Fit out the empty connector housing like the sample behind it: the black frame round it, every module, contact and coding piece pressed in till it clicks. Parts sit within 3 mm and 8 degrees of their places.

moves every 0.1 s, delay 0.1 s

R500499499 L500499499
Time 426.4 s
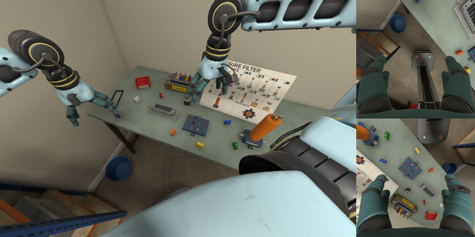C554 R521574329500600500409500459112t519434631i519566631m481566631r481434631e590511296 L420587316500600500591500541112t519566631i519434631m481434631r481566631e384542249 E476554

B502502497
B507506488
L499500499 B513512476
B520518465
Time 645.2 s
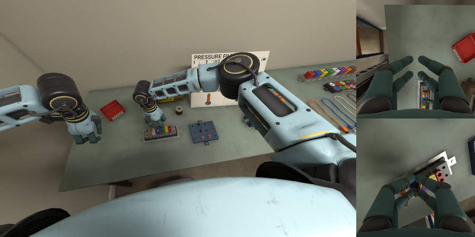C558 R469636323508600497594491468000t519493631i519506630m481511631r481490631e536554314 L416604294476597496483500599009t519512631i519488631m481487631r481512631e373543246 E489558

R501506499
hold
hold
R502505500
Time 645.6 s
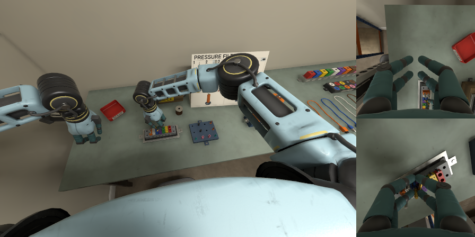C558 R469636324508600496594491468000t519493631i519506630m481511630r481490630e535554314 L416604294476597496483500599009t519512631i519488631m481487631r481512631e373543246 E489558

hold
hold
hold
R502503499
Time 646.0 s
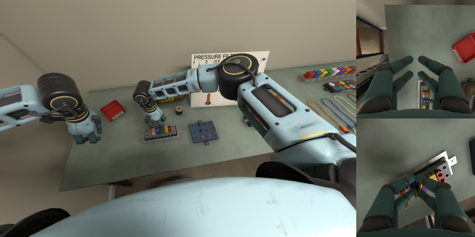C558 R469636324508600496594491468000t519493631i519506630m481511630r481490630e535555314 L416604294476597496483500599009t519512631i519488631m481487631r481512631e373543246 E489558

R502502499
R502501500
R502500500
R502499499
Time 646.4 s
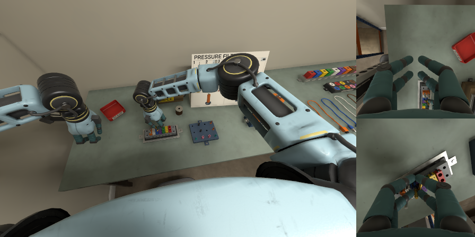C558 R469636324508600496594491468000t519493631i519506630m481511630r481490630e536554314 L416604294476597496483500599009t519512631i519488631m481487631r481512631e373543246 E489558

hold
R502500499
hold
hold
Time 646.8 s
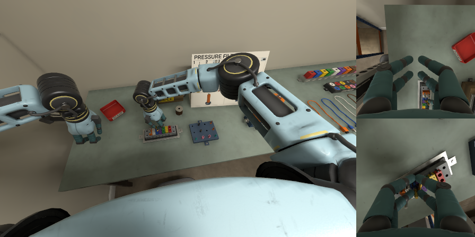C558 R469636324508600497594491468000t519493631i519506630m481511630r481490630e536554314 L416604294476597496483500599009t519512631i519488631m481487631r481512631e373543246 E489558

Lt500503501i500497501m500497501r500503501
Lt500516504i500484504m500485504r500516504
Lt500535504i500465504m500466504r500535504
Lt500544500i500454500m500454500r500546500
Lt500538495i500460496m500460496r500540496
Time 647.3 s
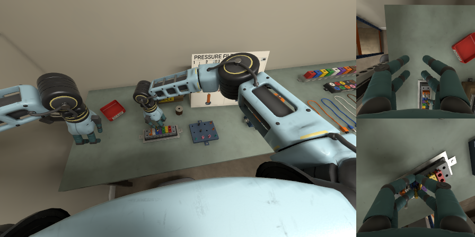C558 R469636324508600497594491468000t519493631i519506630m481511630r481490630e536554314 L416604294476597496483500599038t519528635i519474635m481474635r481526635e373543246 E489558

Lt500522495m500474495
Li500488497
hold
hold
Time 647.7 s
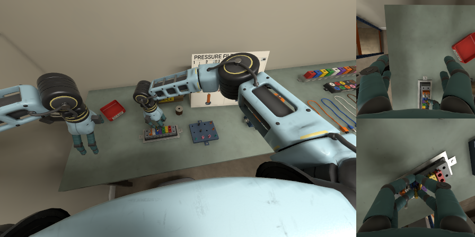C558 R469636324508600497594491468000t519493631i519506630m481511630r481490630e536554314 L416604294476597496483500599112t519565631i519435631m481435632r481564631e373543246 E489558

R501498499
R501496499 L502497499t500494500i500506500m500506500r500494500
R501491499 L503485500t500488500i500512500m500512500r500488500
R502484499 L507471502500498500500t500488500r500488500
R502474499 L517456508500494499500t500489500i500511500m500511500r500488500
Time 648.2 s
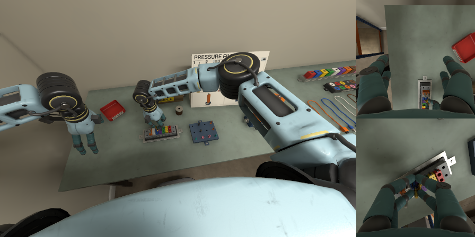C558 R469635323508600497594491468000t519493631i519506630m481511631r481490631e536553314 L416602294476597496483500599099t519557631i519442632m481442632r481558631e373542246 E489558

R505466500 L528448514500489498500t500489500i500511500m500511500r500489500
R522464505500498501500 L542452521501481496500t500489494i500511498m500511498r500488495
R542468511500495502500 L551462526502474494500t500489489i500511493m500510493r500489489
R560478516500492503500 L557475529503467493500t500484482i500513486m500512486r500483483
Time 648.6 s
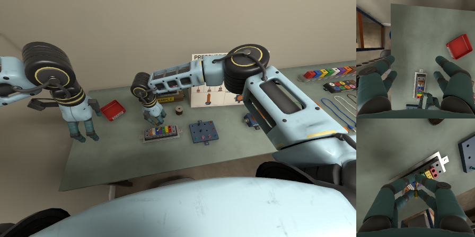C558 R471626324508600497594492468000t519493631i519506630m481511631r481490631e540549315 L423589298478597494473500596076t519545630i519453631m481453631r481546631e377537253 E489558

R571488519500490504500e568487501 L560486529504464492500t500486485i500516483m500516483r500485484
R575495519500489504500 L560495528505462492500t500489489i500513486m500514486r500488488
R575498519501488504500 L560503527506461493500t500491494i500510489m500510489r500492492
R568500516501489503500 L559513527507462493500t500491497i500508493m500508493r500492495
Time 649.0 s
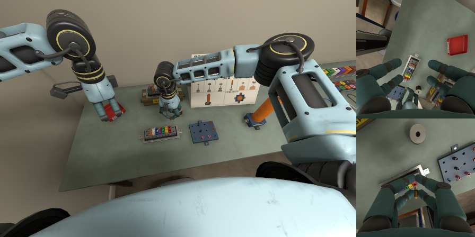C558 R493621331503600498598497479000t519493631i519506630m481511631r481490631e566544314 L443583309490599491435500576039t519527611i519471614m481471614r481527612e389532269 E489558

R560500514501491503500 L558524528508464494500t500494499i500508496m500508496r500491498
R547500511 L554539527507469495500t500495499i500508498m500508498r500497499
R534500508500497501500 L548552525506475496500t500498500r500496500
R520500505500498500500 L538564520505482497500t500498499i500502499m500502499r500498499
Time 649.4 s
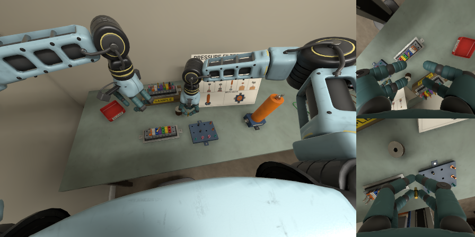C558 R511621336500600500599500488000t519493631i519506630m481511631r481490631e581544310 L462591318497600496411500546022t519519609i519480609m481480609r481520609e400535280 E489558

L528572514504487498500t500496498i500504497m500504497r500494497
L518577509t500499500i500501500m500501500r500499500
L511578504502496499500t500501501
L505573502
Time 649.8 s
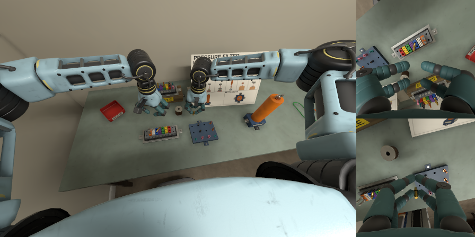C558 R515621337500600500599500490000t519493631i519506630m481511631r481490631e583544309 L471614323499600498405500533017t519516608i519483608m481483608r481517608e407546286 E489558

L502564500502499499500
L500550499
L499537498
L499522498e505508502
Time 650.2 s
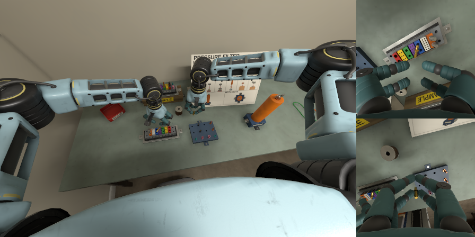C558 R515621337500600500599500490000t519493631i519506630m481511631r481490631e583544309 L472634324500600499405500531019t519518609i519482609m481482609r481518609e410555287 E489558

Re498498501 Le502503501
hold
hold
hold
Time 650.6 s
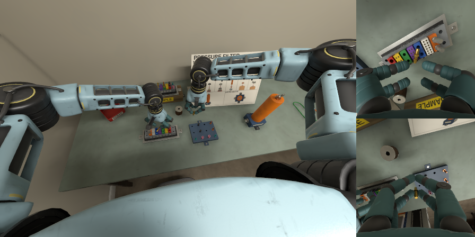C558 R515621337500600499599500490000t519493631i519506630m481511631r481490631e583543309 L472637324500600500405500532019t519518609i519482609m481482609r481518609e410555287 E489558

hold
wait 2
R498499498
hold
hold
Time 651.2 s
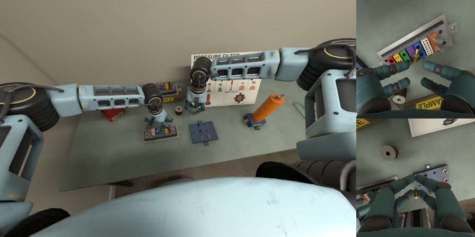C558 R515621337500600499599500490000t519493631i519506630m481511631r481490631e583543309 L472638324500600500405500532019t519518609i519482609m481482609r481518609e410555287 E489558

R499499499
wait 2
L501504499500504500500
L502508499500509500500
L502511500500512500500
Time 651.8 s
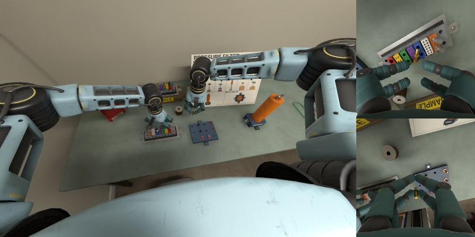C558 R515621337500600499599500490000t519493631i519506630m481511631r481490631e583543309 L472638324500600500406500534019t519518609i519482609m481482609r481518609e411556287 E489558

L502511500500512500500
L502511500500509500500
L501510499
L500509499
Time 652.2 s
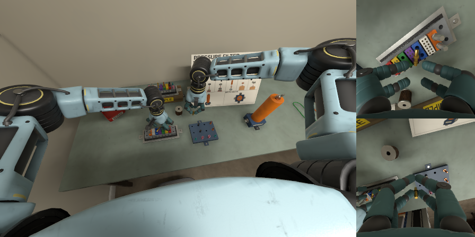C558 R515621337500600499599500490000t519493631i519506630m481511631r481490631e583543309 L473642324500600500411500545019t519518609i519482609m481482609r481518609e412558288 E489558

L500507499
L500506499
L500505499
hold
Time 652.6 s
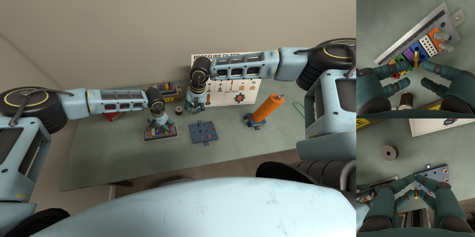C558 R515621337500600499599500490000t519493631i519506630m481511631r481490631e583543309 L473644324500600500411500546019t519518609i519482609m481482609r481518609e413559288 E489558

L499502498
hold
Lt500496500i500505500m500505500r500495500
hold
Lt500496501m500505500r500495500
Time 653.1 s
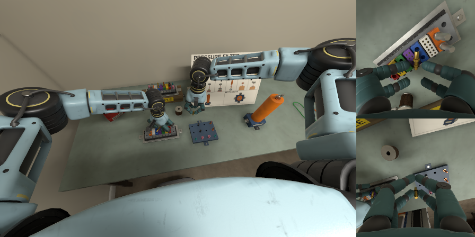C558 R515621337500600499599500490000t519493631i519506630m481511631r481490631e583543309 L473645324500600500411500546016t519516608i519484608m481484609r481516609e413559288 E489558

Lt500502501i500499501m500505500r500495500
Lm500505500r500495500
Lm500505500r500495500
Lm500505500r500495500
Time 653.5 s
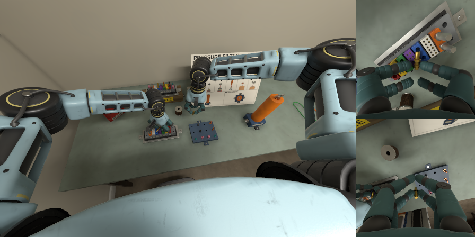C558 R515621337500600500599500490000t519493631i519506630m481511631r481490631e582543309 L473645324500600500411500546014t519515608i519485608m481490609r481510609e413559288 E489558

Lm500505500r500495500
Lt500499500i500501500m500501499r500499499
Lt500498499i500504498m500503497r500497497
Lt500496497i500507496m500505494r500495494
Lt500496498i500508496m500506495r500494495
